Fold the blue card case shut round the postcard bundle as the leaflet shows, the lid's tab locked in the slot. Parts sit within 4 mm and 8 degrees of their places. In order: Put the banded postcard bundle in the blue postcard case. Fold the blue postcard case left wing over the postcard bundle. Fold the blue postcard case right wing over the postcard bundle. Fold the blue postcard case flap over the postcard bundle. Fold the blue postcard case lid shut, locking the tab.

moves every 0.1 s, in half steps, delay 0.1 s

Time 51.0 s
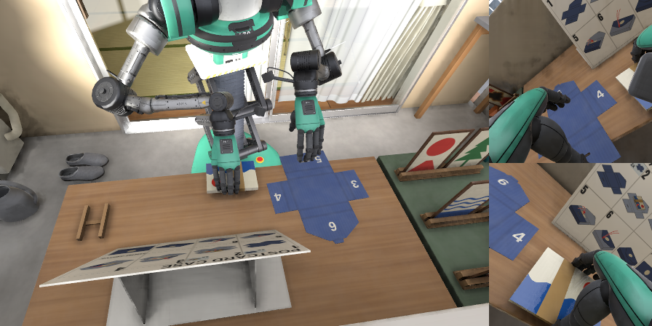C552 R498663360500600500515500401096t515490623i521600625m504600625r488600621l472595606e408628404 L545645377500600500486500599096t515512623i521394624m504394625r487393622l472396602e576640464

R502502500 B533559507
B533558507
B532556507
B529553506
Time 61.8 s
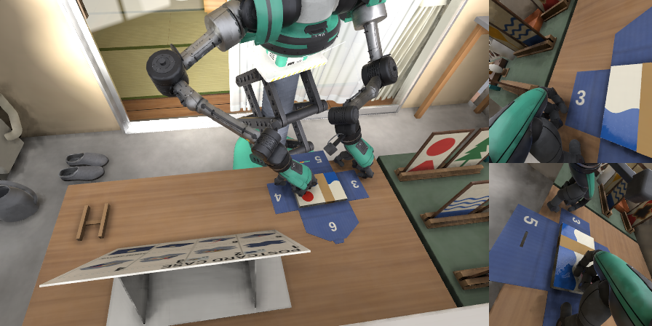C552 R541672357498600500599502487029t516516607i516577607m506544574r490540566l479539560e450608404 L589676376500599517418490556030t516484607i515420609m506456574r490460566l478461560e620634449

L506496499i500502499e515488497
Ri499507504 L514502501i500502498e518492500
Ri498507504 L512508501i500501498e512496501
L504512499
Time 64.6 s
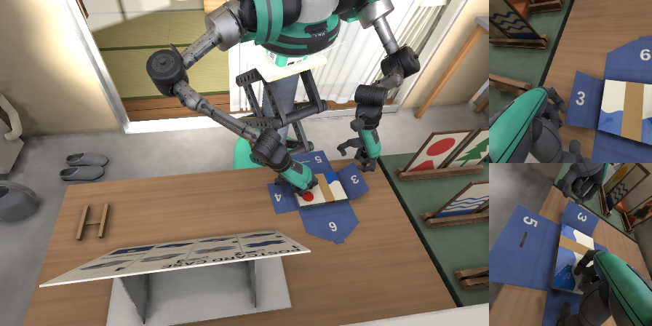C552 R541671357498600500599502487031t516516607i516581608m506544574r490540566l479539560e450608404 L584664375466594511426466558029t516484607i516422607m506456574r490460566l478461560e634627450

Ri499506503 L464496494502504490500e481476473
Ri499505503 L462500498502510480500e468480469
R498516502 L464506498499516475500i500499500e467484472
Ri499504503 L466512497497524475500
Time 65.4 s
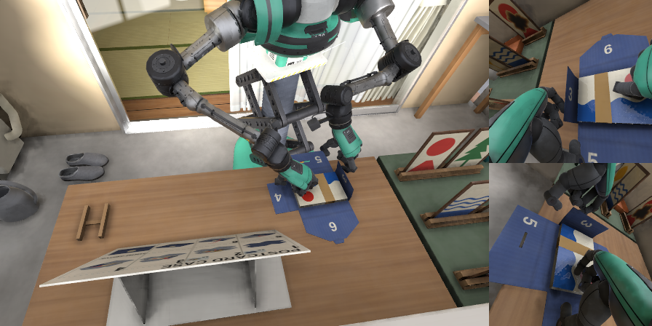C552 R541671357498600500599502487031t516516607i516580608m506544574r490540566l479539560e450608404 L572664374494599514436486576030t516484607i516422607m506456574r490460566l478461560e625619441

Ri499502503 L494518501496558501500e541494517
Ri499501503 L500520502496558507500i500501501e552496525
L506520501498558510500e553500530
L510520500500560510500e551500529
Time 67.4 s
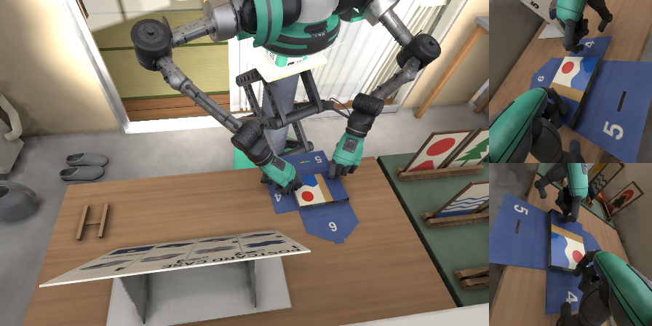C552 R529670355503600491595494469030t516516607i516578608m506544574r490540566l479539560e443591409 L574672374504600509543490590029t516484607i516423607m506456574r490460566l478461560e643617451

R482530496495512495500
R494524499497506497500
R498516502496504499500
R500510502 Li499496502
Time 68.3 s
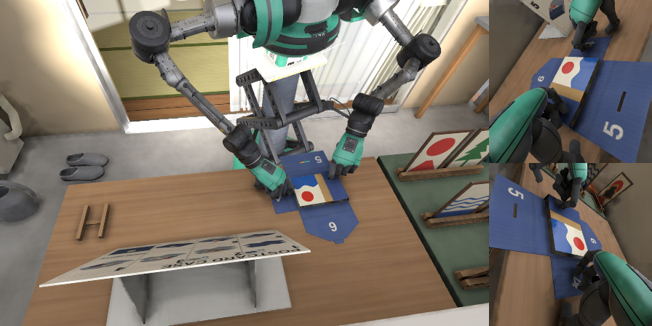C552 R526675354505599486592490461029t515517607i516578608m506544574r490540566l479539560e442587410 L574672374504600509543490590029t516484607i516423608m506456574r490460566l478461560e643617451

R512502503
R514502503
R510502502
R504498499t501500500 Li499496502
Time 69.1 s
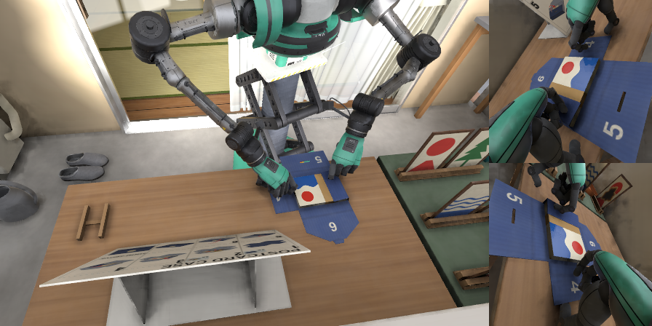C552 R527673354505599486592490461031t517515607i516578608m506544574r490540566l479539560e442587410 L574672374504600509543490590030t516484607i516422608m506456574r490460566l478461560e643617451

R496514499t499500500
R506510499t499500500
R512504501
R510500502
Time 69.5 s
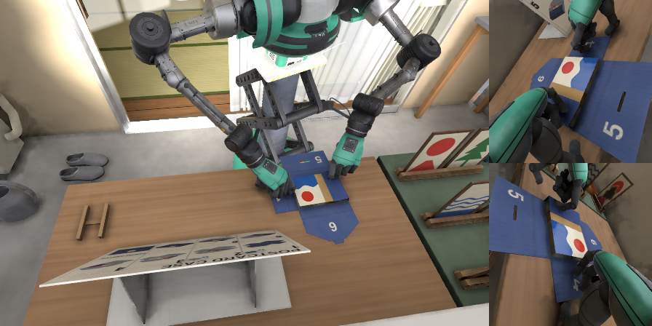C552 R527675354505599486592490461030t516516607i516578608m506544574r490540566l479539560e442588410 L574672374504600509543490590030t516484607i516422608m506456574r490460566l478461560e643617451

R504496501500500498500
R502490500502500490500
R500488502506500481500
R500490502507500477500
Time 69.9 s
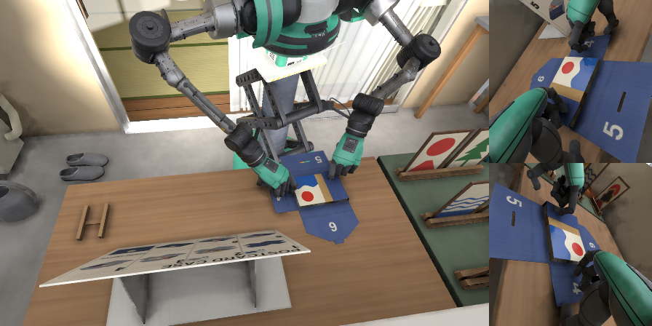C552 R528673355512599488591484461031t515516607i516578608m506544574r490540566l479539560e442586411 L574672374504600509543490590030t516484607i516422608m506456574r490460566l478461560e643617451

R498490498505500478500t501501500
R498490498505500478500
R498492498504500480500
R500494500503500484500
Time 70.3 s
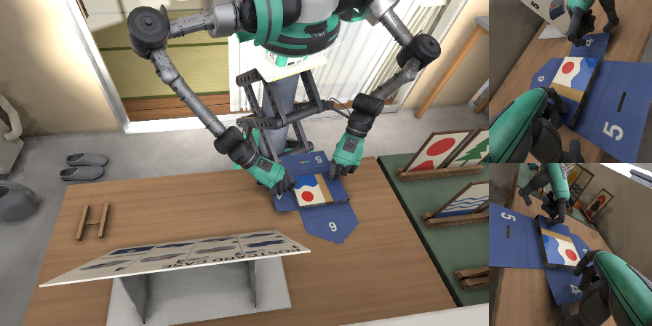C552 R528670354525596491588473460030t516516607i516578608m506544574r490540566l479539560e441585412 L574672374504600509543490590030t516484607i516422608m506456574r490460566l478461560e643617451

R502496500503500488500e494510507 Li499497501
R500498498502500490500
R498496498502500490500t501500499
R498496500502500492500
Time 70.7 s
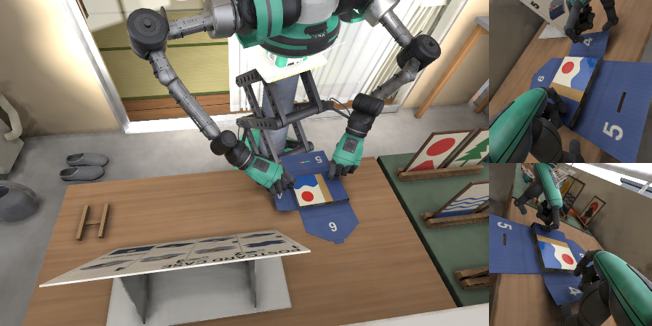C552 R528669354533594492585466460030t516516607i516578608m506544574r490540566l479539560e440587414 L574672374504600509543490590030t516484607i516422607m506456574r490460566l478461560e643618451

R502496500502500492500
R504494501501500494500e493516513 Le498500502
R508486502501500496500 Li499498502
R512480503t499499500
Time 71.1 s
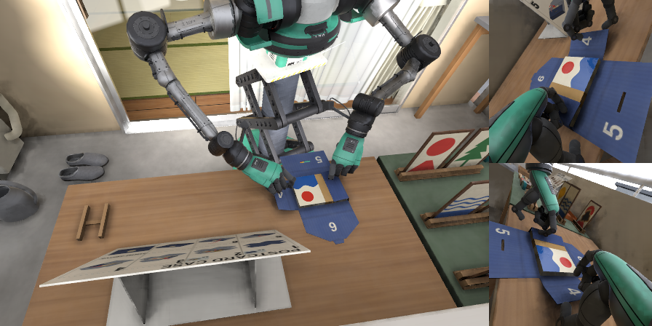C552 R529666354539592493583462459030t517517607i516578608m506544574r490540566l479539560e439590416 L574672374504600509543490590030t516484607i516422607m506456574r490460566l478461560e643617451

R514482503 Li500498502
R518480502
R520480502
R525482505
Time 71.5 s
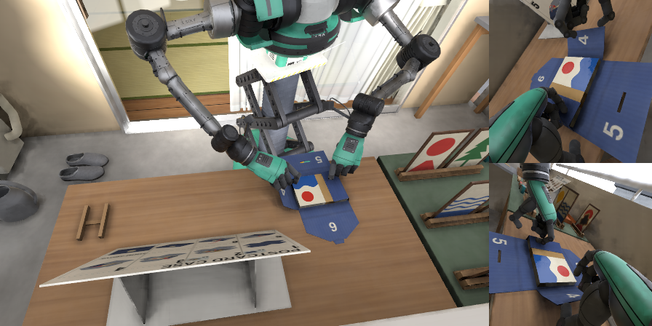C552 R532662355539592493583462459030t516516607i516578608m506544574r490540566l479539560e439589417 L574671374504600509543490590030t516484607i516422608m506456574r490460566l478461560e643617451

R528486504 Li499498501
R531496496498500508500
R535502487496500518500
R539506480495500522500
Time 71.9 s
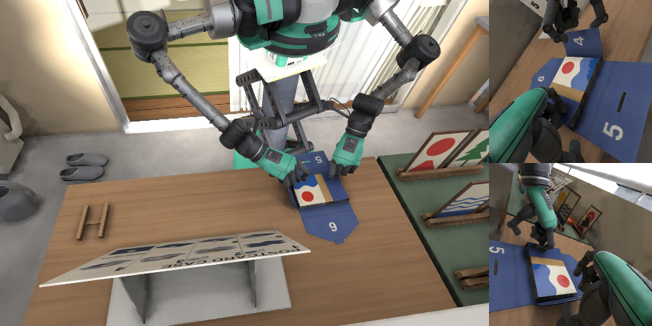C552 R538660355535593492585465460030t516516607i516578608m506544574r490540566l479539560e440589415 L574671374504600509543490590030t516484607i516422608m506456574r490460566l478461560e643617451

R538510467495500525500
R529512461494502527500
R516508475494502517500
R504502491497502505500 Li499499501
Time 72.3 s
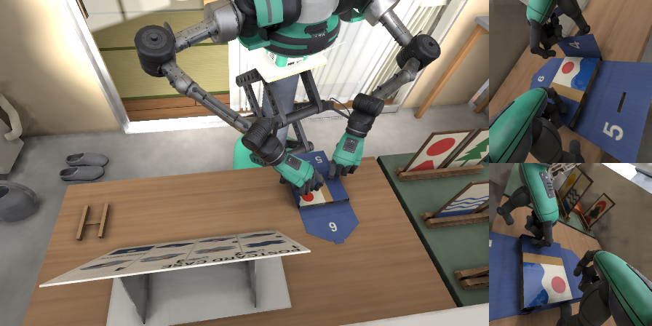C552 R544661349518598489590480461030t516516607i516578608m506544574r490540566l479539560e447594405 L574672374504600509543490590030t516484607i516422607m506456574r490460566l478461560e643617451

Rt501500500
hold
hold
R517498487499488512500t499495505i499504505
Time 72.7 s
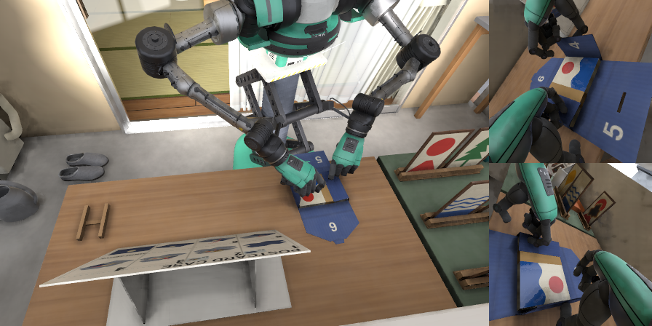C552 R544661349518598489590479461030t516516607i516578608m506544574r490540566l479539560e447594405 L574672374504600509543490590030t516484607i516422607m506456574r490460566l478461560e643617451

R536496477497476524500t499489513i499510514
R545496473500472520500t498485516i499513516 Li500499501
R542502476504472511500t499482512i500515511
R538502484505470507500t499485504i501515503
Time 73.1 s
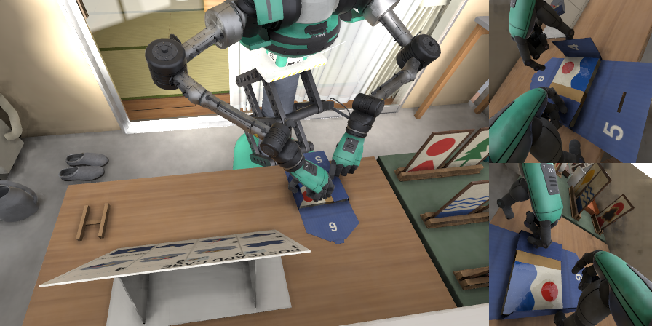C552 R551660344507599491597491476050t515502621i514591623m506544574r490540566l479539560e453597398 L574672374504600509543490590030t516484607i516422607m506456574r490460566l478461560e643617451

R534506493505470507500t500489500i501512500
R528508502505472505500t503494499
R523510507507472506500t503497499
R518514510505472505500i500501500 Li499499501
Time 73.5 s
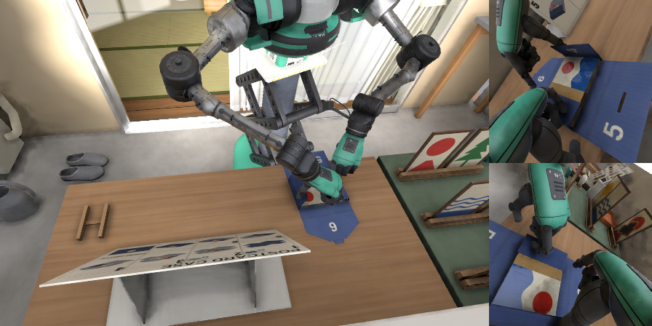C552 R557661343504600495600496497072t516488623i515605624m506544574r490540566l479539560e463601391 L574672374504600509543490590030t516484607i516422607m506456574r490460566l478461560e643617451

R514514509505472505500
R510514510505474505500t500502500
R510514510504478501500t500503501
R509514506502488500500t500504501
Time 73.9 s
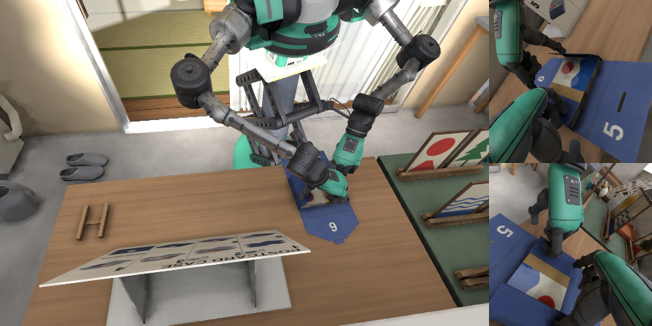C552 R560663346500600499599500517073t518487622i515605624m506544574r490540566l479539560e469604387 L575672374504600509543490590029t516484607i516422607m506456574r490460566l478461560e643617451

R507514504t500505502
R506516501t499506502
R506516501500500498500t498507502
R506514501
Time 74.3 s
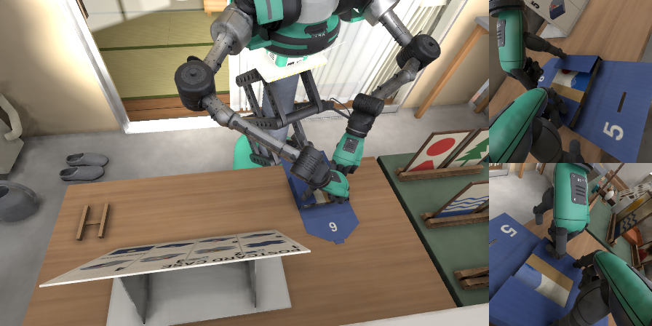C552 R562666346500600500598500520071t518488623i515605624m506544574r490540566l479539560e472605386 L575672374504600509543490590029t516484607i516422607m506456574r490460566l478461560e643617451

R506512501t499507501
Rt499506501
Rt499504500
Rt499502500i500503499
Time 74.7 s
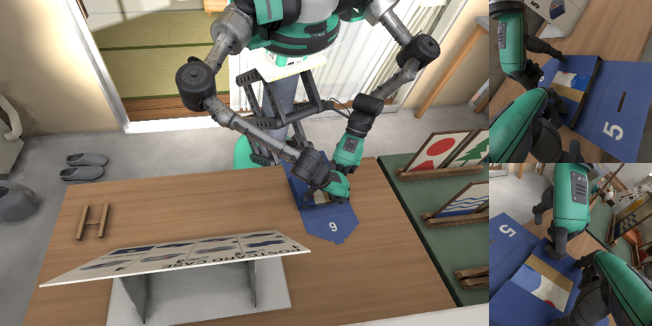C552 R562666347501600500598499520068t517491623i515604624m506544574r490540566l479539560e472605386 L575672374505600509543490590030t516484607i516422607m506456574r490460566l478461560e643617451

hold
Ri500504499
Rt499501500
hold
R500512500i500504499
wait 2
Ri500504499
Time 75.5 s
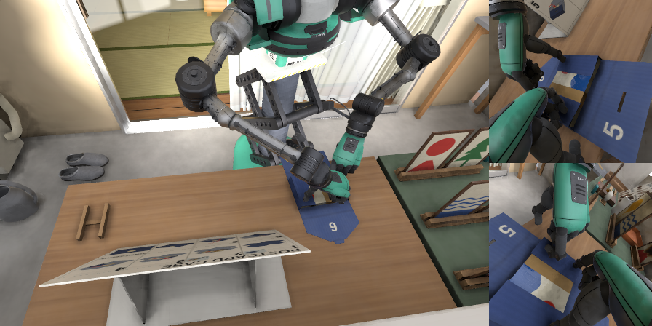C552 R562666347501600500598499520069t517490623i515605624m506544574r490540566l479539560e472606386 L575672374505600509543490590030t516484607i516422607m506456574r490460566l478461560e643617451

Ri499504499
Rt498502500
hold
hold
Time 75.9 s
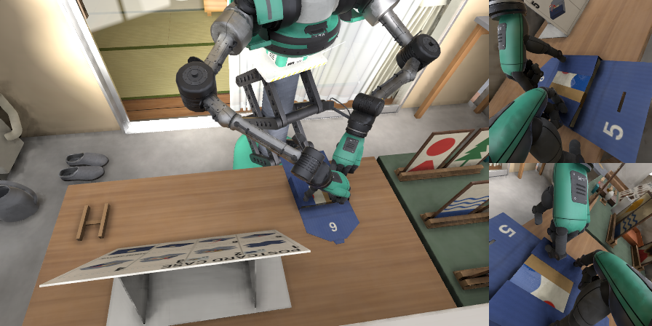C552 R562666347501600500598499520071t517490623i515608623m506544574r490540566l479539560e472605386 L575672374504600509543490590030t516484607i516422607m506456574r490460566l478461560e643617451

Ri499500500
Ri500499500
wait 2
Rt498502500i500498501
Li500500501
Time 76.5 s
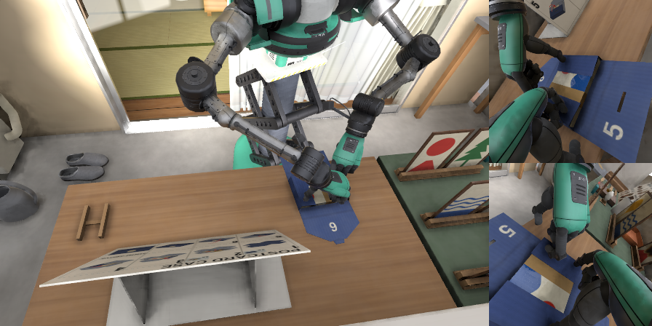C552 R562666347501600500598499520071t517490622i515608622m506544574r490540566l479539560e472606386 L575672374504600509543490590030t516484607i516422607m506456574r490460566l478461560e643617451

hold
Ri501497501
Ri501496501
Ri501495501
Rt498502500i501494502
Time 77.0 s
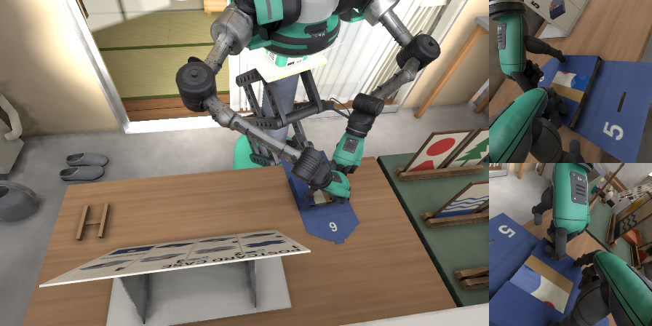C552 R563666347501600500598499520070t516490622i515607623m506544574r490540566l479539560e472606386 L575672374504600509543490590029t516484607i516422607m506456574r490460566l478461560e643617451

Ri500492502
Ri500490503
Ri500489503
Ri501488503
Ri501487503
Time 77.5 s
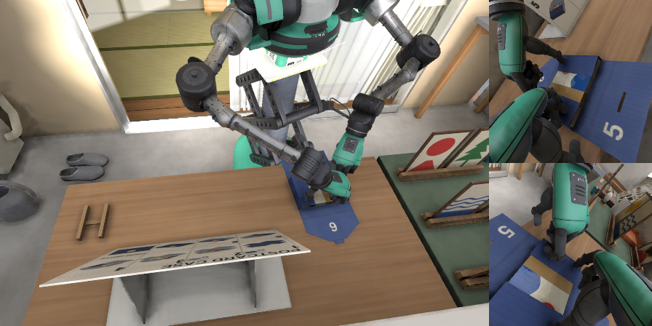C552 R563666347502600500598498520069t515491622i515605623m506544574r490540566l479539560e472606386 L575672374504600509543490590030t516484607i516422608m506456574r490460566l478461560e643617451

Ri501487503
hold
hold
hold
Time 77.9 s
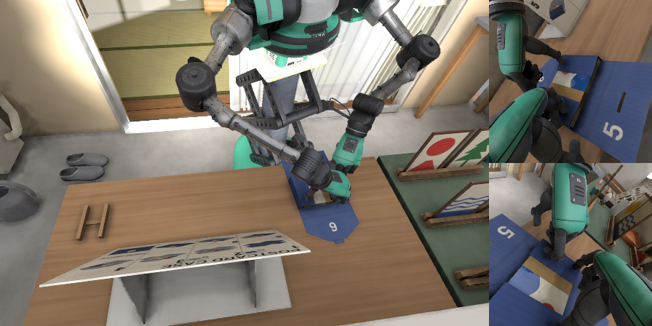C552 R563666347503600500598497520066t515491622i515600625m506544574r490540566l479539560e472606386 L574672374504600509543490590030t516484607i516422608m506456574r490460566l478461560e643617451

hold
hold
hold
Rt500501500 Li499501501
hold
hold
Rt501500500
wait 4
Rt502501501 Li500501500
hold
hold
hold
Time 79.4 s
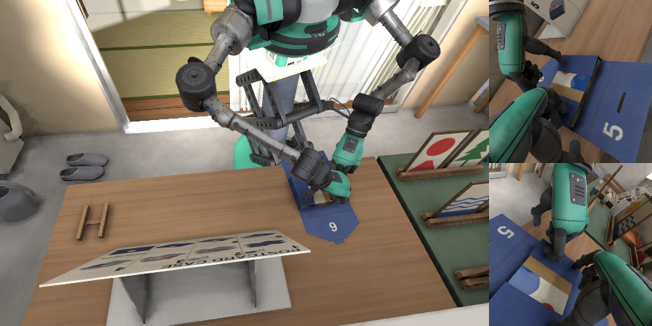C552 R563666347503600500598497521065t516492623i516600625m506544574r490540566l479539560e472606386 L574672374504600509543490590029t516484607i516422607m506456574r490460566l478461560e643617451

hold
hold
Rt501500500
hold
hold
Rt501500500
Rt502500500
Li499500501
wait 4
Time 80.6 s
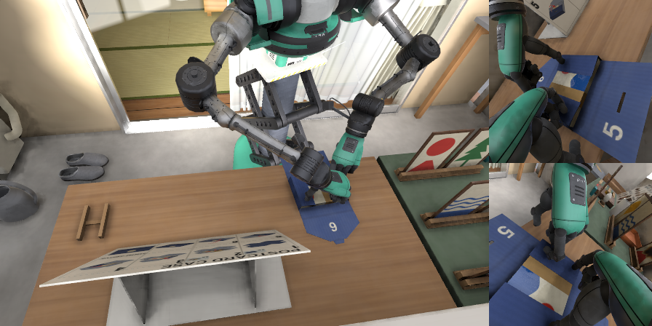C552 R563666347503600500598497521065t517492623i516600625m506544574r490540566l479539560e472606386 L574672374504600509543490590030t516484607i516422607m506456574r490460566l478461560e643617451

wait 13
Li499500500
hold
Ri500492502
hold
hold
hold
hold
Li500500501
hold
L504502501500500500500
L503492505500506498500
L500480508501516496500
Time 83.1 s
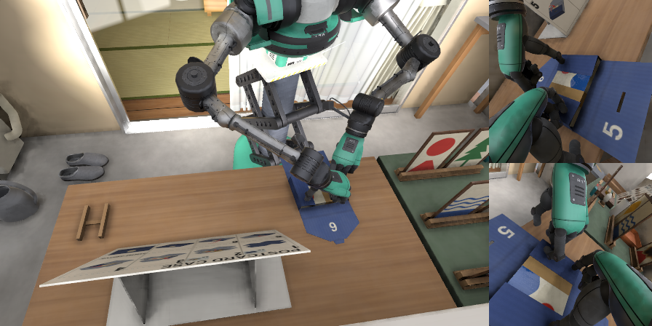C552 R563666347503600500598497521065t518492623i515599626m506544574r490540566l479539560e472606386 L575671374505600508544490589030t516484607i516422608m506456574r490460566l478461560e644617451

Rt501500500 L497474514500534492500
L495480522500550490500i500500499
L494488529501558488500e509476496
L495494532499558487500e509478498
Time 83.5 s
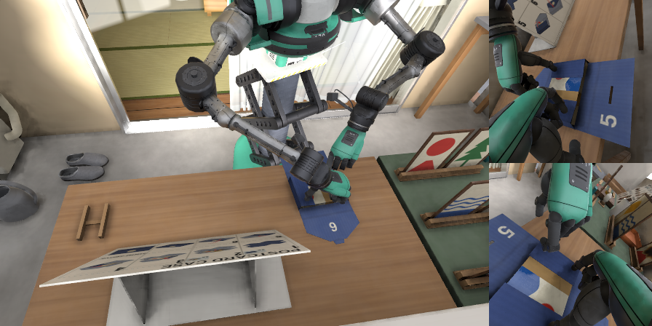C552 R563666347503600500598497521065t518492623i515598626m506544574r490540566l479539560e472606386 L574667377512599506563488577030t516484607i516422608m506456574r490460566l478461560e645614451

L495502534499558487500e506486499
L495508534501558488500e502492498
L497514534501558488500e500494498
L495516532498558489500
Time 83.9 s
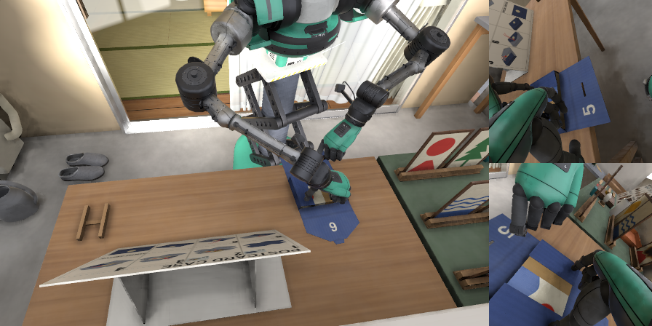C552 R563666347503600500598497521065t518491623i515598626m506544574r490540566l479539560e472606386 L574666384522598498588481544030t516484607i516422607m506456574r490460566l478461560e646611450

L496520530498558489500
Ri500494501 L498524530501558488500
L498526526501556488500
L497528524499556487500
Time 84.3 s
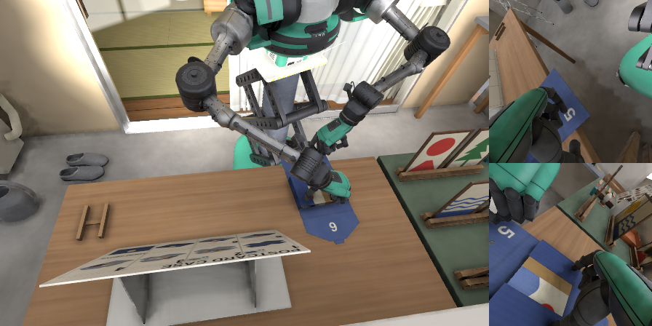C552 R563666347503600500598497521065t518491623i515598626m506544574r490540566l479539560e472606387 L573670391527595486596473504030t516484607i516422607m506456574r490460566l478461560e646611450

L498532520499558487500
L499534514498550489500e488498489
L500532508499532494500
L501526504500516498500
